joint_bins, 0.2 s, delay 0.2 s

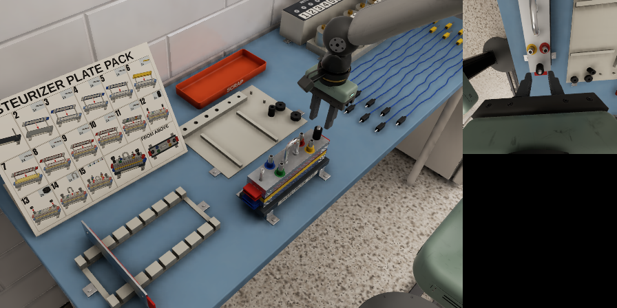R joints -2 18 16 112 -6 51 -69, 475 118 1029, 0 0 -100, 100 0 0, 34. Torso joints 548. Base. Camera 95 825 1724, 47 -50 -73, -70 -71 4

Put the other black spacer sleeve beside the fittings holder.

128 130 128 129 127 124 129 78 128 128 128 128
